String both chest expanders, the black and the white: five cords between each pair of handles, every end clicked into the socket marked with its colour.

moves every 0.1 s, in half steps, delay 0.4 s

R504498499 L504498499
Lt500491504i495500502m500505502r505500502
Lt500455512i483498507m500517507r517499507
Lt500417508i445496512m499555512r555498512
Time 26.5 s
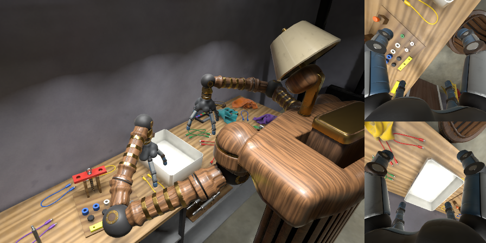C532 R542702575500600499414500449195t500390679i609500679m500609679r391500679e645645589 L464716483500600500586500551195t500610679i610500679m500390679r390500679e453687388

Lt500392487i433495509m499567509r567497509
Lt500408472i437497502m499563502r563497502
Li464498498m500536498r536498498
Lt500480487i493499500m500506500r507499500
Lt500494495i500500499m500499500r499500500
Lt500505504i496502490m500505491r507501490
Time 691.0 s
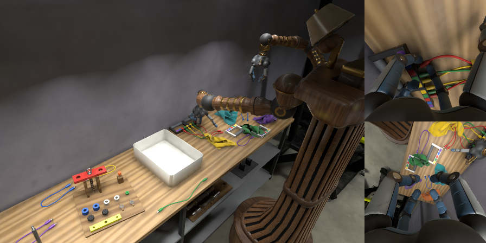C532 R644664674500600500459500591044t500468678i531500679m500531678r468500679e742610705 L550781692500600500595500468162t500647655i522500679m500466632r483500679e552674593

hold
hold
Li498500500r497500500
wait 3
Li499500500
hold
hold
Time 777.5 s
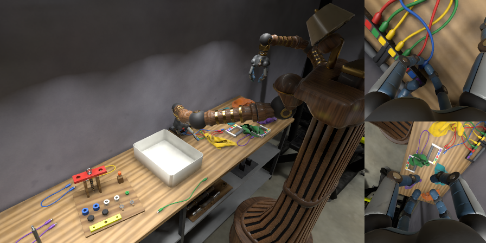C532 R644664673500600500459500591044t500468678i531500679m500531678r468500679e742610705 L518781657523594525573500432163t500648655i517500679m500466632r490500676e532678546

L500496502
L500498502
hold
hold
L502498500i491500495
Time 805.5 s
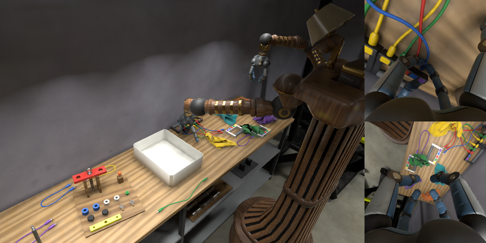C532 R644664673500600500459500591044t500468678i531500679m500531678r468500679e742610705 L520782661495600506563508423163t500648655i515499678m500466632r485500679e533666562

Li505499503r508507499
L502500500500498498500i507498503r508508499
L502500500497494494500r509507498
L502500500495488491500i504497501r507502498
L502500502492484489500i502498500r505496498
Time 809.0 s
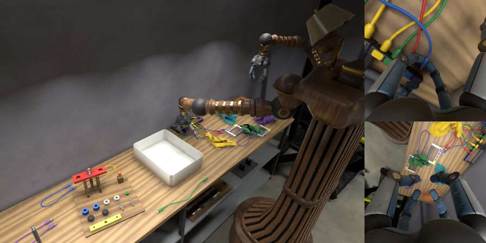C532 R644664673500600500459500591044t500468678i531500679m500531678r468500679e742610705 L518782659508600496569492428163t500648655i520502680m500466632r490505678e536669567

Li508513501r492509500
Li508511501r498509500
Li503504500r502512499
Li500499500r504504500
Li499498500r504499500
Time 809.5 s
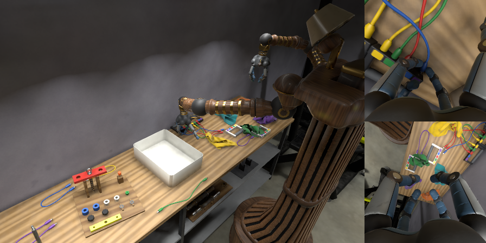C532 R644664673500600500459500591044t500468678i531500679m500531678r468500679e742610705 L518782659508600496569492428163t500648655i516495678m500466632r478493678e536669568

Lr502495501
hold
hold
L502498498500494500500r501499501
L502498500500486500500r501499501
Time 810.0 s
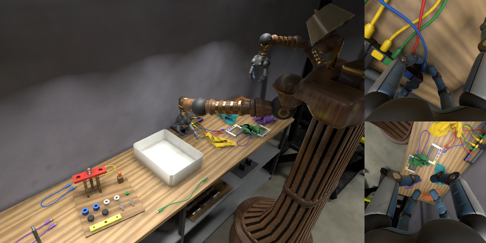C532 R644664673500600500459500591044t500468678i531500679m500531678r468500679e742610705 L518782659508600496569492428163t500648655i520501679m500466632r479503678e536669568

L502496500498478500500r501499501
L502496500498474500500
L502498500500474502500r500500499
L502498498500474502500
L502498498500474500500e503500510
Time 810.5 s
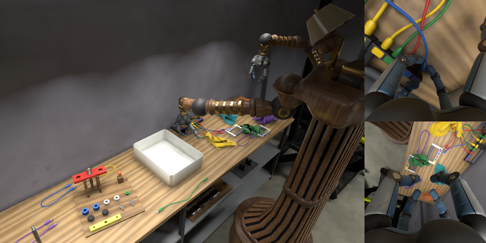C532 R644664673500600500459500591044t500468678i531500679m500531678r468500679e742610705 L518781659508600497574492433163t500648655i520500679m500466632r481500679e536669567

L502498500500474500500
L502498500498474502500
L502498500498474500500
L502498500500478500500
L502500498500484500500
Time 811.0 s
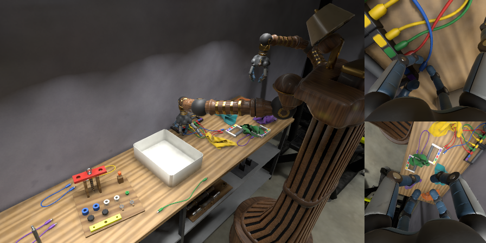C532 R644664673500600500459500591044t500468678i531500679m500531678r468500679e742610705 L518781659508600498589492455163t500648655i520500679m500466632r481499678e535669567

L502502498500492500500
L502502498
Li500499500
L502502498i500498500
Lr499501501
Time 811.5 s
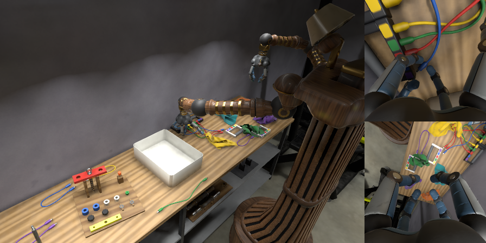C532 R644664673500600500459500591044t500468678i531500679m500531678r468500679e742610705 L518782659508600498596492474163t500648655i520501679m500466632r481499679e535669567

Li500497500
Li501497500r498502502
Li501498501r496502502
Li502500501r495502502
Li502502502r494502503
Li503504502r493501503
Li503505502r492500503
Li492504499r508499499
Li486501493r513499495
hold
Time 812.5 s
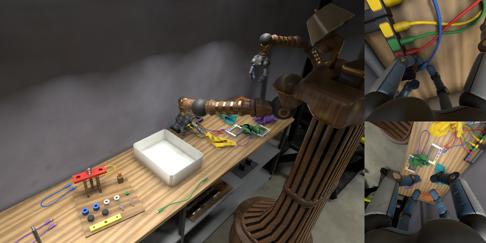C532 R644664673500600500459500591044t500468678i531500679m500531678r468500679e742610705 L518782659508600498596492474163t500648655i519498679m500466632r481501679e535669567

hold
Li495499497r505500497
Li496499498
Li496499499
hold
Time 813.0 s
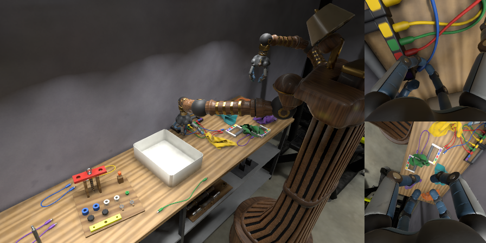C532 R644664673500600500459500591044t500468678i531500679m500531678r468500679e742610705 L518782659508600498596492474163t500648655i511502676m500466632r487500677e535670567

Lr505499498
Li496499498
hold
hold
L504500497
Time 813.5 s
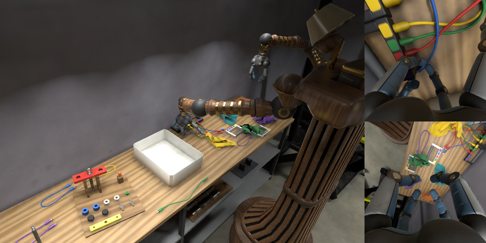C532 R644664673500600500459500591044t500468678i531500679m500531678r468500679e742610705 L518782659508600498596492474163t500648655i511502677m500466632r487500677e535670567

L506500497
L510500497
L512500496
L510498497i496500498r505500498
L508498497i495500497r505500498
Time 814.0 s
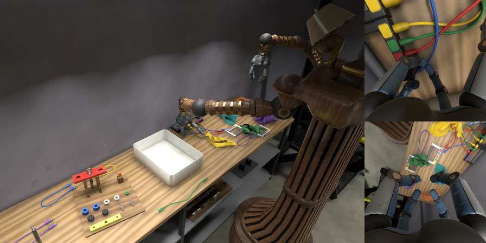C532 R644664673500600500459500591044t500468678i531500679m500531678r468500679e742610705 L519782659508600498596492474163t500648655i511502677m500466632r487499677e535670566

Li494500497r505499498
Li493500496r506500497
hold
Lr507500496
hold
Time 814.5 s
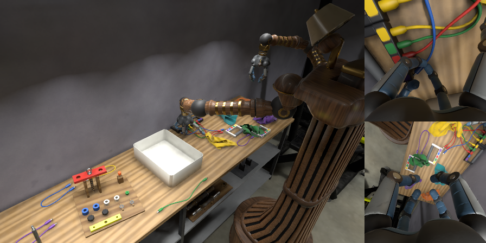C532 R644664673500600500459500591044t500468678i531500679m500531678r468500679e742610705 L521782658508600498596492474163t500648655i508502675m500466632r492499676e535670565

hold
Li495500497
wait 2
Li511498504r491501502
hold
Li512498504r490501503
Lr492500503
Li510500503r490500504
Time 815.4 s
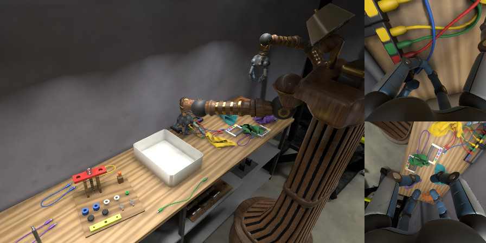C532 R644664673500600500459500591044t500468678i531500679m500531678r468500679e742610705 L521782658508600498596492474163t500648655i507502674m500466632r492499675e535670565

Li511500504r487500504
Li512500505r486500505
Lr487500504
Li507500504r490500504
Li503499503r494500503
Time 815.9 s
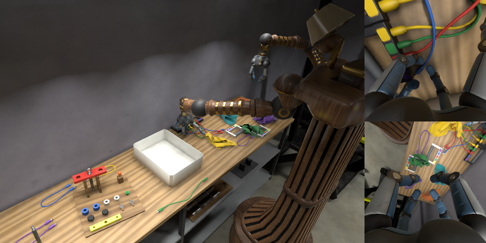C532 R644664673500600500459500591044t500468678i531500679m500531678r468500679e742610705 L521782658508600498596492474163t500648655i520500678m500466632r482500678e535669565

Li500499502r500500502
Li498499500r506500500
Li496499498r509500499
L502502498i494499496r511500497
L500496500500500502500i495499496r511500496
L492492503501496506500i501501500r497500499
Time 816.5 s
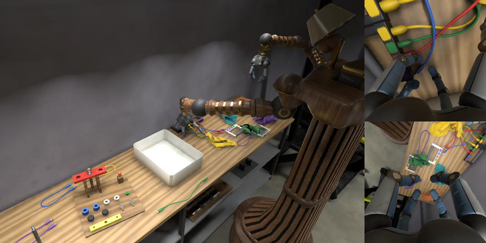C532 R644664673500600500459500591044t500468678i531500679m500531678r468500679e742610705 L521781659508600498596492474163t500648655i522500681m500466632r475500681e535669565

L485492506499494510500
L483496507500494512500e506490527
L487498506499496510500r497500501
L492500503499498506500
L498504498i502497501
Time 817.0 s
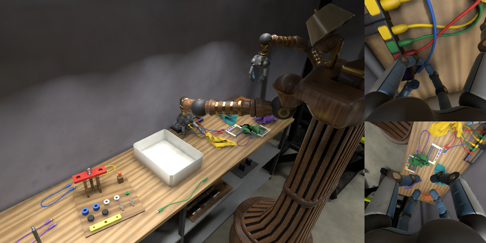C532 R644664674500600500459500591044t500468678i531500679m500531678r468500679e742610705 L519781659506600498597494475163t500648655i517499677m500466632r487500677e535669566

Li504493501
L500504498i506490502
Li508488502
Li510487503
Li512487504
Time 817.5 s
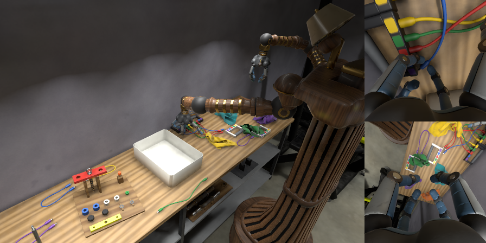C532 R644664673500600500459500591044t500468678i531500679m500531678r468500679e742610705 L516781660499600498598500478163t500648655i518503678m500466632r480500679e535666568

Li513487505
hold
Li513488505
hold
Li511488504
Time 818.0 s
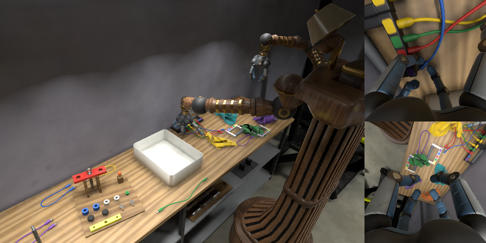C532 R644664673500600500459500591044t500468678i531500679m500531678r468500679e742610705 L517781660499600498597500477163t500648655i518500678m500466632r480500679e535666568

L494502503498496500500i510488503
L494500501498494500500i509488502
L494500499496492501500i508488501
L494502499496492501500i508488500
L494506501i507488499
Li507488501
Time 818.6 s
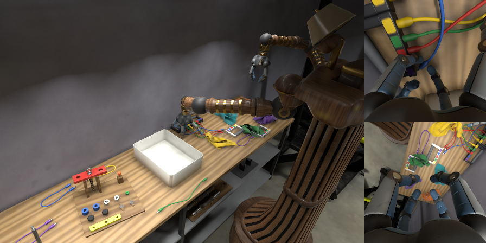C532 R644664673500600500459500591044t500468678i531500679m500531678r468500679e742610705 L517781660499600498597500477163t500648655i520500680m500466632r480500679e535666568

Li509488503
Li507488504
Li505488503
Li503488503
hold
Li504488503
Li508488503
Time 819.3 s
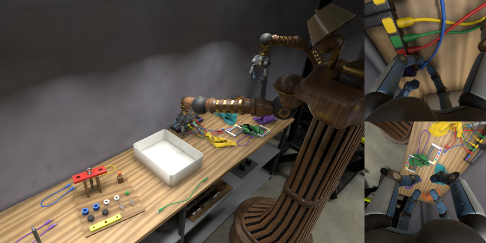C532 R644664673500600500459500591044t500468678i531500679m500531678r468500679e742610706 L517781660499600497598500480163t500648655i519500678m500466632r480500679e535667568

Li511488504
Li513488503
Li507493502r508500499
Li489498496r513500495
Li486498493r513500494
Li486497493r515500492
Lr516499490
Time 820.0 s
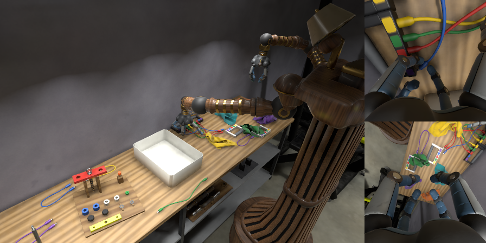C532 R644664673500600500459500591044t500468678i531500679m500531678r468500679e742610705 L517782659499600497598500480163t500648655i518500679m500466632r480500679e535667568

Li490496494
hold
hold
hold
hold
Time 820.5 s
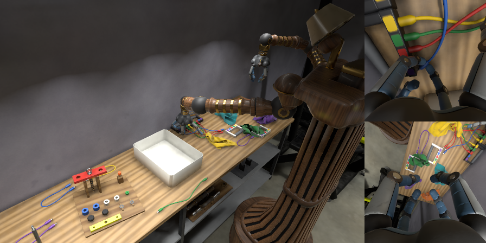C532 R644664674500600500459500591044t500468678i531500679m500531678r468500679e742610705 L516782660499600497598500481163t500648655i514502678m500466632r486501678e535667569

L498492498
L498484498
L500478500
L502480498i493500496r509499494
L502486498i492500495r508500494
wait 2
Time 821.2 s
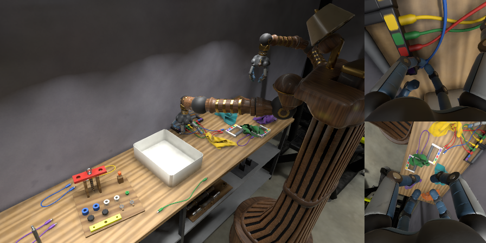C532 R644664673500600500459500591044t500468678i531500679m500531678r468500679e742610705 L516780660499600496598500481163t500648655i511499676m500466632r492500674e535666568

Lr508500495
hold
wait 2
Li510502504r486500506
hold
Lr487500506
